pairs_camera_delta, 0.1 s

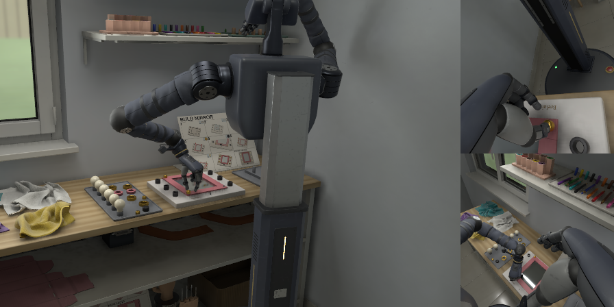R 100 -469 1756, -30 94 -16, -85 -19 49, 96, tips 15 -12 123, 21 106 124, 4 106 125, -13 107 122, -28 104 102. L -160 141 1890, -5 96 29, -90 -17 41, 12, tips 15 -27 125, 15 -66 125, 7 -42 71, -10 -41 63, -22 -40 57. Base. Camera 1503, 5 -96 -28

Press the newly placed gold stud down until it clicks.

R: position x=+0 y=+0 z=+0 thumb thumb_x=+0 thumb_y=+0 thumb_z=+0 | L: position x=+3 y=+3 z=+0 grip=-1 thumb thumb_x=+0 thumb_y=+0 thumb_z=+0 index index_x=+0 index_y=+1 index_z=+0 middle middle_x=+0 middle_y=+0 middle_z=+1 ring ring_x=+0 ring_y=+0 ring_z=+2 little little_x=+0 little_y=+0 little_z=+1 | base forward=+0 left=+0 turn_left=+0.0
